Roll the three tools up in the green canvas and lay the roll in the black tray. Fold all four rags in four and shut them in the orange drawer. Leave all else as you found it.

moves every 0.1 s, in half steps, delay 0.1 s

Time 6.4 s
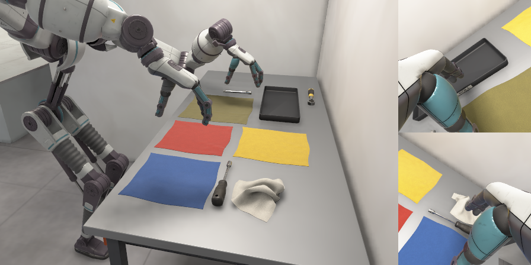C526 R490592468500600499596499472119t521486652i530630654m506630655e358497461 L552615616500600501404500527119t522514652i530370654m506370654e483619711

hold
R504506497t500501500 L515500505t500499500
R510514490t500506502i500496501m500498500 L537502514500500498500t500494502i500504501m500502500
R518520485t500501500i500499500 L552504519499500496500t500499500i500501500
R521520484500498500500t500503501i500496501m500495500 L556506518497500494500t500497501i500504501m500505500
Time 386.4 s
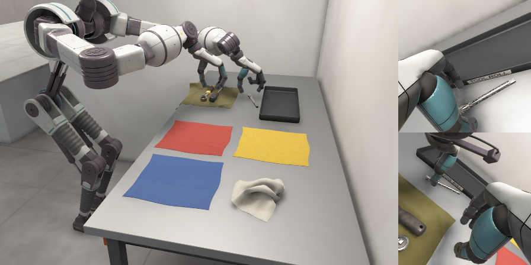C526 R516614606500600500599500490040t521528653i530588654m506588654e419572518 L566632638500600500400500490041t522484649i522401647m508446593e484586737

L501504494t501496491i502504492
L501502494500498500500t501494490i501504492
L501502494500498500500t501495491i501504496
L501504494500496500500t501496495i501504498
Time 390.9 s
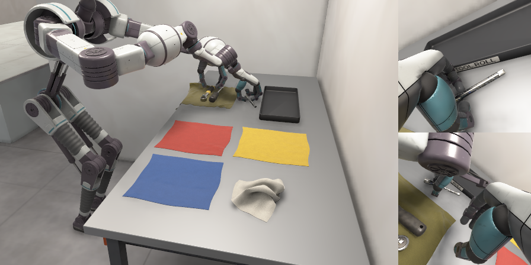C526 R516614606500600500599500490040t521528653i530588654m506588654e419572518 L563646634500600499401500483006t524461633i527424635m509446593e483593733

Lt500498500i500504501
Lt500497500i500504501
Lt499501500i500504501
Li500501501
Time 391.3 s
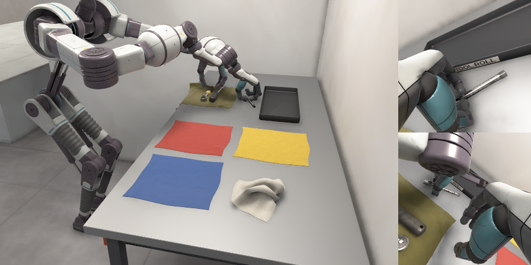C526 R516614606500600500599500490040t521528653i530588654m506588654e419572518 L563646634500600499401500483001t525459633i527429635m509446593e483593733

Lt500498499i500500499m500500499
Lt501495498i501501499m500500496
Lt501494498i501504498
Lm500500496
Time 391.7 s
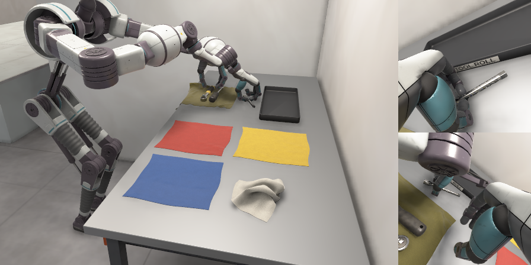C526 R516614606500600500599500490040t521528653i530588654m506588654e419572518 L563646634500600499401500483000t524458633i527430634m509446592e483593733

Lt500496499m500500496
Lt500495499i500504499m500500496
Lm500500496
Lm500500496
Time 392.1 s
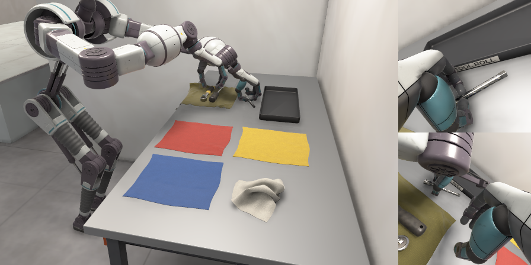C526 R516614606500600500599500490040t521528653i530588654m506588654e419572518 L563646634500600499401500483000t524457633i528430634m509445586e483593733

hold
Lm500500496
hold
hold
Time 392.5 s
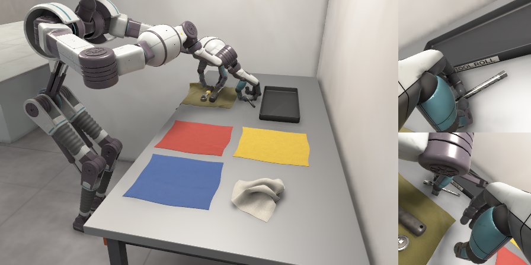C526 R516614606500600500599500490040t521528653i530588654m506588654e419572518 L563646634500600499401500483000t524457633i527430635m509445582e483593733

L498496500m500499498
L498488500e503488504
L498482500t501495498i501506498
L498478500
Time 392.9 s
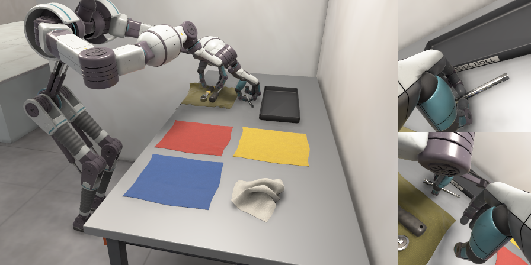C526 R516614606500600500599500490040t521528653i530588654m506588654e419572518 L563645634500600500401500483000t524457633i527430635m509445579e483592733

L496478501
L498476500
L498478500
L498480502
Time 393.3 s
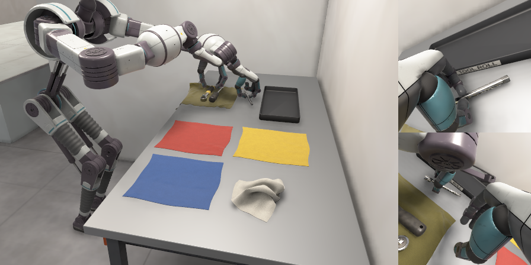C526 R516614606500600500599500490040t521528653i530588654m506588654e419572518 L562641634500600500401500483000t524457633i527431635m509444578e483590733

L498482502
L498480500
L498480500
L498480500
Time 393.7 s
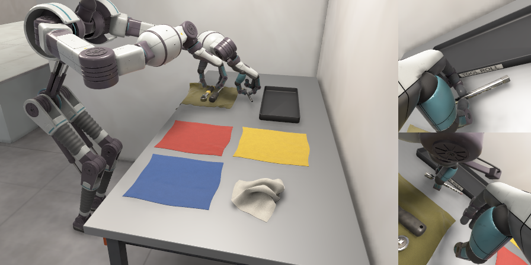C526 R516614606500600500599500490040t521528653i530588654m506588654e419572518 L562637634500600500401500483000t524457633i527431635m509444578e484589734

L498480500
L498480500
hold
hold
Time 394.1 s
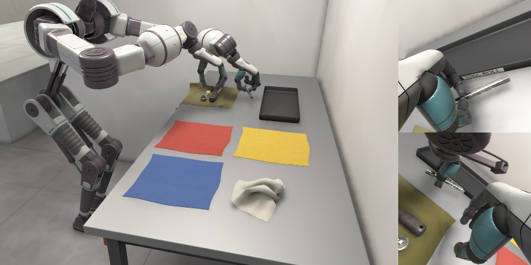C526 R516614606500600500599500490040t521528653i530588654m506588654e419572518 L561633634500600500401500483000t524457633i527431635m509444578e484588734

L500500500
Le502492500
hold
hold
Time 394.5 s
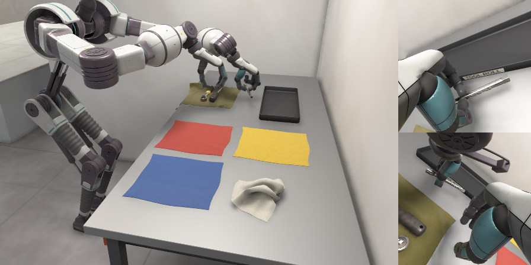C526 R516614606500600500599500490040t521528653i530588654m506588654e419572518 L561632634500600500401500483000t524457633i527431635m509444578e484587734

R504502497500496500500 L480496514500504502500
R509502494500490500500 L462492527500508502500
R509502492500488500500 L454488537500510502500
R509500492500488500500 L454488535500510502500
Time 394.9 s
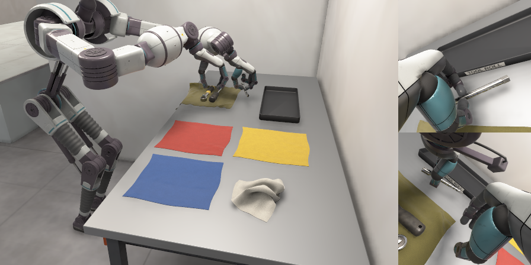C526 R517615606499600500600501494040t521528653i530588654m506588654e419572518 L556631638499600500401499487000t524457633i527431635m509444578e483587738

R509500492502488500500 L455490533501510504500e487494551
R511502492502488500500 L457494530501510504500e487492549
R511502492500488500500 L461496530501510504500e486494547
R509502492500488498500 L460496528499510504500
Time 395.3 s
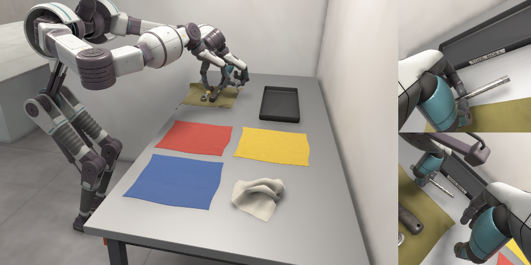C526 R519615604499600500600501503040t521528653i530588654m506588654e417573516 L547629645498600500400498494000t524457633i527431635m509444578e480586749

R509502492500488498500 L462496527499510504500
R509502492500488500500 L464494527501510504500
R509502492500488500500 L466496525501510504500
R509502492502488500500 L469496522501510504500
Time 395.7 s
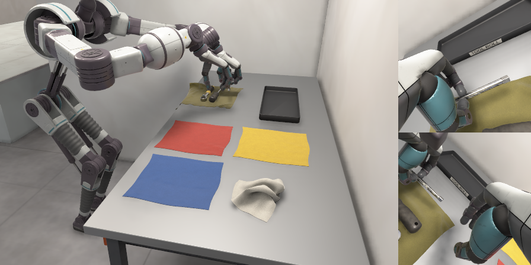C526 R521615602500600499599500512040t521528653i530588654m506588654e416573516 L539628650496600501400496501000t524457633i527431635m509444578e477586758

R507502493502488500500 L471498520501510504500
R507502493500488500500 L473496519499510504500e487492531
R507502495500488500500 L475498519499510504500e487492531
R507502495500488500500 L477498516501510504500e487496529
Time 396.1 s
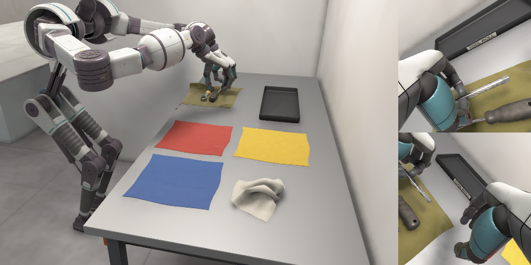C526 R523616601500600500598500521040t521528653i530588654m506588654e415573515 L533628654494600501401494508000t524457633i527431635m509444578e474586765

R507502495500488500500 L478500514500510502500e488496523
R507502495500490500500 L480500512500510502500
R505502495502488500500 L483500509501510504500
R505502495502488500500 L487500508499510504500
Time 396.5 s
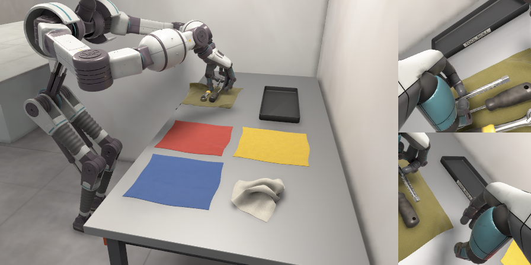C526 R524616600500600500596500529040t521528653i530588654m506588654e415573515 L528628657493600502402492516000t524457633i527431635m509444578e472585770

R507502495500488500500 L489502506499508504500
R506500497500488500500 L489508506
R506500497500488500500 L489512506500502502500
R505500495500488500500 L489518506
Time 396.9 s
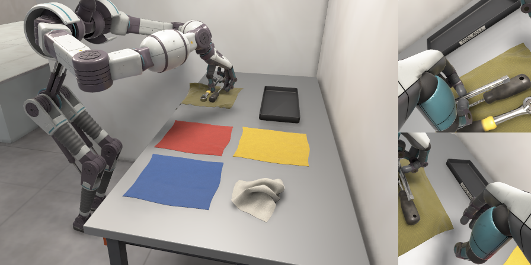C526 R525616599500600500593500537040t521528653i530588654m506588654e415574515 L526629658490600502403490520000t524457633i527431635m509444578e470585772

R504500497500488500500e500494498 L491522504501502504500
R504500497500488500500 L492524503
R504500497500488500500 L494524503
R502502498502488500500 L494526503500502502500
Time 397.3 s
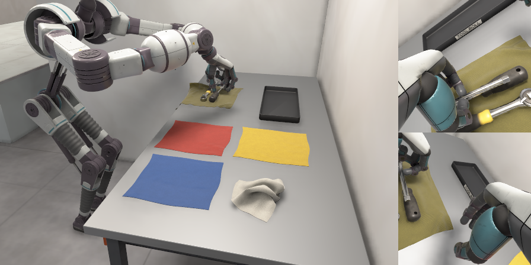C526 R526616598500600500589500545040t521528653i530588654m506588654e415573515 L524634659489599502403488521000t524457633i527431635m509444578e469587773

R502500498502490500500 L494524503
R502500498500490500500 L494520503500502502500
R502500500500488500500 L496514501500500502500
R500500500500488500500 L498510500500500502500t501496499i501504498e502496498
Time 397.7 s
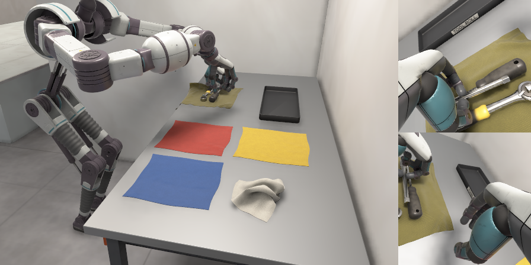C526 R527617598500600500585500552040t521528653i530588654m506588654e415574515 L523638660487599503403487523000t524457633i527431635m509444578e468589774

L500506500500502502500t500499499i500502499
Lt500501500i500499500
hold
Lt500501500i500499500
